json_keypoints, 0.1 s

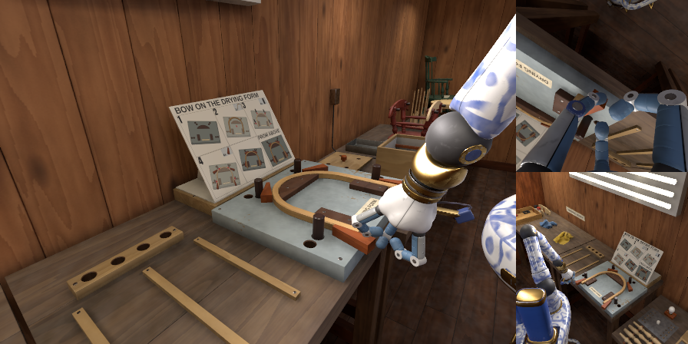R 352 -118 69, 10 -37 -92, 76 63 -17, 10, tips 0 0 147, 16 10 108, -17 9 108. Base. Camera 648 295 414, -13 -92 -37, -98 17 -6
{"arm": {"points": [340.2, -72.8, 179.5, 341.0, -126.8, 71.3, 363.5, -108.3, 66.3], "thumb": [0.0, -0.4, 146.9], "index": [16.2, 9.8, 108.4], "middle": [-16.6, 9.4, 108.3]}, "base": [0.0, 0.0, 0.000]}

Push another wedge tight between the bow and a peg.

{"arm": {"points": [344.7, -82.6, 169.3, 348.0, -135.9, 60.8, 371.1, -116.9, 56.4], "thumb": [0.0, -1.0, 147.0], "index": [16.3, 9.8, 108.3], "middle": [-16.0, 9.7, 108.9]}, "base": [0.0, -0.2, -0.001]}
